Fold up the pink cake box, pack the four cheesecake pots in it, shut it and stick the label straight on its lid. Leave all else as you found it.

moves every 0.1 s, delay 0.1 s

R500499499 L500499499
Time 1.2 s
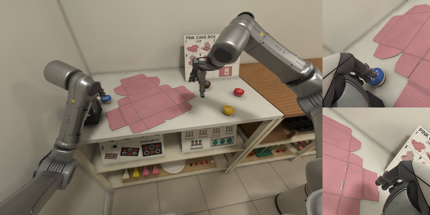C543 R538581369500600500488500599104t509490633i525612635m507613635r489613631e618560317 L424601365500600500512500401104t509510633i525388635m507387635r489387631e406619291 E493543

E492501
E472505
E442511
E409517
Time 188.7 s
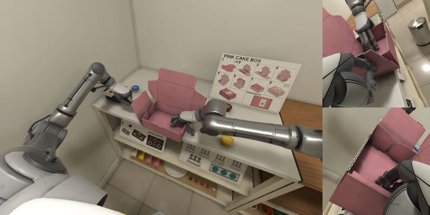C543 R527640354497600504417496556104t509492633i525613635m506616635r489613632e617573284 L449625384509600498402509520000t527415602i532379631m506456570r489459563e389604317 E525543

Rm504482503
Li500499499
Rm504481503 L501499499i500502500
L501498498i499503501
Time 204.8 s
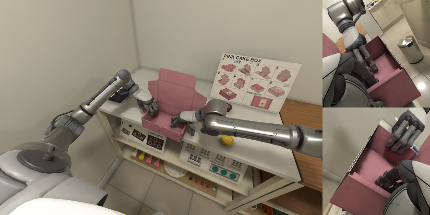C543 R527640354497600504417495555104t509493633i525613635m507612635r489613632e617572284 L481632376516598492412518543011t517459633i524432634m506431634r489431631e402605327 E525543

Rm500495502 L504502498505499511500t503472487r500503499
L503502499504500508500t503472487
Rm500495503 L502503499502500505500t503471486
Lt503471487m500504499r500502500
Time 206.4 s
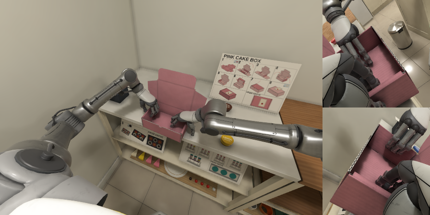C543 R527640354497600504417495555104t509493633i525613635m506613635r489613632e617572285 L481632376501600500410501543011t517460633i524433634m506432633r489432630e402602330 E525543

L502503500501500503500t502473488i499510497m500503499
Rm501496502 L502503500502499503500t502471487i499511497m500504499r500503499
L501503499502499503500t502470486i499512496m500505499
L501504499502500504500t502470486
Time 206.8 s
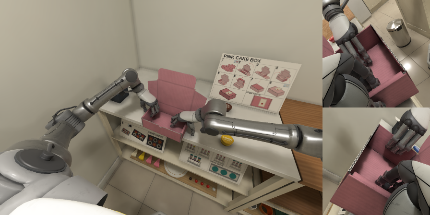C543 R527640354497600504417496555103t509494633i525613635m506613635r489613632e616572285 L481632376497600502410497543011t517460633i525433634m507432634r489432631e402602330 E525543

L501505500501500505500t502470486
L501506500501499505500t502470486i499511497
L501508500502499504500t502470486
L501508499t502469486r500502500
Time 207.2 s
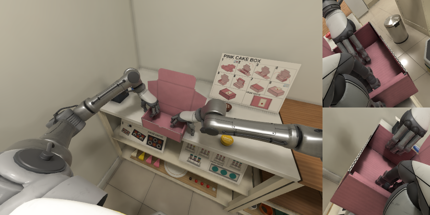C543 R527640354497600504417496555103t509494633i525613635m506613635r489613632e616572285 L481632377492600504410491542011t517460634i525434634m507432633r489433630e403601331 E525543

L501508499500500502500t503470487i498513496m500505499
Rm501495502 L502508499t503470486
Lt503470486
Lt504469486r500502500
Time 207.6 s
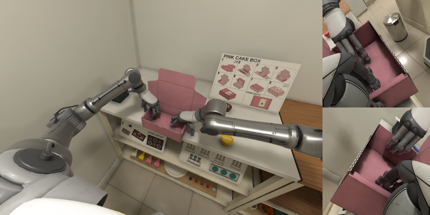C543 R527640354497600504417496555104t509494633i525613635m506613635r489613632e616572285 L481632377491600504410490542011t517461634i524435633m507433633r489433630e403601332 E525543

Rm501494503 L501508500500500500500t504469486
L501508500499500499500t504469486
L500507500497500495500t504469486r500503499
L499507500495500492500t504469486
L499506501494500489500t504469486
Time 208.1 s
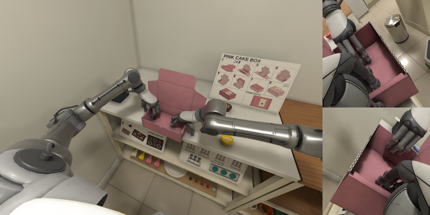C543 R527640354497600504417496555104t509494633i525613635m506613635r489613632e616572285 L481632377497600502410496542011t517461634i524435633m507433633r489433631e402602330 E525543

L499505501494500488500t503470486
L499505500494500487500t503470486m499505498
L500505500494500488500t503471487
L501504499495500491500t503472487i498514495m499506497
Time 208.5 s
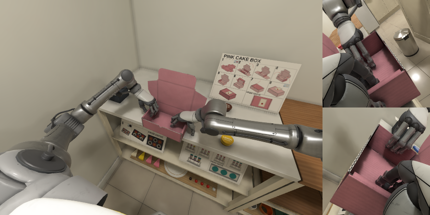C543 R527640354497600504417495555104t509493633i525613635m507613635r489613632e617572285 L481632377514599494411516542010t517459633i525434634m506432634r489432631e401605327 E525543

L502504499497500494500t503473488r500505498
Lt502474488
Lt502474489m500506498
Lt502474489
